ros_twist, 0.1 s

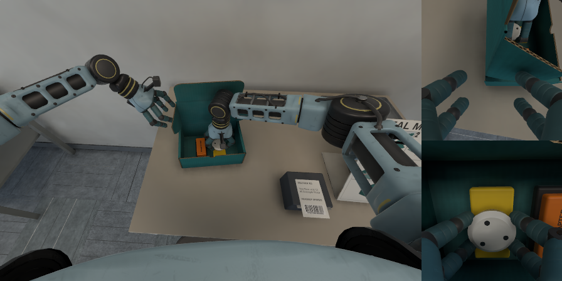R 478 -58 30, 0 0 -100, -3 100 0, 38, tips 18 -27 131, 19 27 131, -19 26 131, -19 -26 130. L 528 122 165, 2 -58 -81, -100 -3 -1, 54, tips 18 34 131, 19 -36 131, -19 -36 131, -19 36 131. Base. Head -3 57. Camera 123 -2 607, 54 -3 -84, -6 -100 0

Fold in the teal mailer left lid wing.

right_twist: {linear: {x: 0.000, y: 0.000, z: 0.000}, angular: {x: 0.00, y: 0.00, z: 0.00}}
right_gripper: {position: 0.023}
right_thumb: {thumb_x: 0.000, thumb_y: 0.000, thumb_z: 0.000}
right_index: {index_x: 0.000, index_y: 0.000, index_z: 0.000}
right_middle: {middle_x: 0.000, middle_y: 0.000, middle_z: 0.000}
right_ring: {ring_x: 0.000, ring_y: 0.000, ring_z: 0.000}
left_twist: {linear: {x: 0.009, y: -0.109, z: -0.012}, angular: {x: -0.67, y: -0.01, z: 0.07}}
left_gripper: {position: 0.041}
left_thumb: {thumb_x: 0.008, thumb_y: -0.032, thumb_z: -0.001}
left_index: {index_x: 0.000, index_y: 0.057, index_z: 0.000}
left_middle: {middle_x: 0.000, middle_y: 0.057, middle_z: 0.000}
left_ring: {ring_x: 0.000, ring_y: -0.057, ring_z: 0.000}
cmd_vel: {linear: {x: 0.000, y: 0.000}, angular: {z: 0.00}}
head: {pan: 0.00, tilt: 0.00}
